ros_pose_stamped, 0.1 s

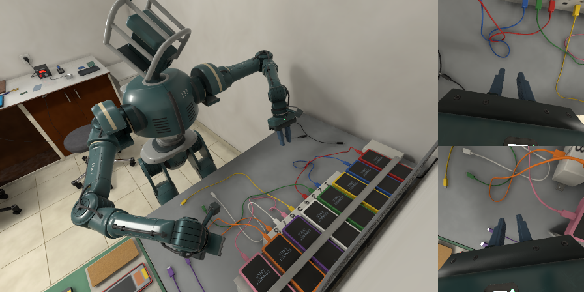R 529 -151 115, -18 29 -94, 85 53 0, 24. L 380 357 121, 34 -4 -94, -12 -99 0, 27. Base. Camera 819 -256 766, -63 40 -66, 60 79 -10
right_pose: {position: {x: 0.5286, y: -0.1515, z: 0.1154}, orientation: {x: -0.475, y: -0.862, z: -0.085, w: 0.153}}
right_gripper: {position: 0.0242}
left_pose: {position: {x: 0.3802, y: 0.3571, z: 0.1207}, orientation: {x: 0.983, y: -0.060, z: 0.175, w: 0.009}}
left_gripper: {position: 0.0268}
base: {forward: 0.0000, left: 0.0000, turn_left: 0.000}

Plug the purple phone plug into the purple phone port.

right_pose: {position: {x: 0.5184, y: -0.1709, z: 0.1034}, orientation: {x: -0.314, y: -0.933, z: -0.056, w: 0.166}}
left_pose: {position: {x: 0.3803, y: 0.3571, z: 0.1209}, orientation: {x: 0.983, y: -0.060, z: 0.175, w: 0.009}}
base: {forward: 0.0003, left: 0.0000, turn_left: 0.000}
